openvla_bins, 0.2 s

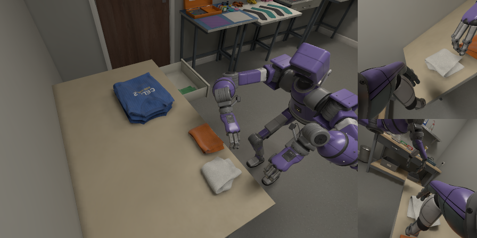R 257 101 996, 6 80 59, 23 57 -79, 79, tips 15 0 125, 21 94 128, 4 93 125, -12 94 122. L 391 216 856, -2 69 73, 87 -34 35, 42, tips 15 -18 124, 21 -75 126, 4 -76 125, -13 -76 122. Base. Camera 1697, 2 -69 -73

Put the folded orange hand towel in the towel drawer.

116 124 134 133 147 145 213 128 128 129 127 136 128 128 128 128 128 128 128 128 128 128 128 128 128 112 128 128 128 128 128 128 128 128 128 128 128 128 128 128 128
